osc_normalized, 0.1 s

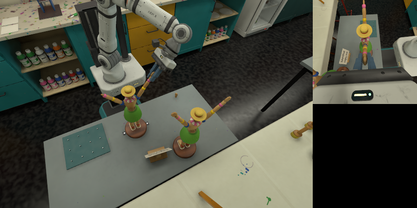R 472 78 1140, -3 -63 -78, -100 3 1, 14. Base. Camera 924 -171 1662, -49 30 -82, 51 86 1

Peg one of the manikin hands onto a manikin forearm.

[0.000, 0.000, 0.000, 0.000, 0.000, 0.000, 0.28, 0.000, 0.000, 0.000]
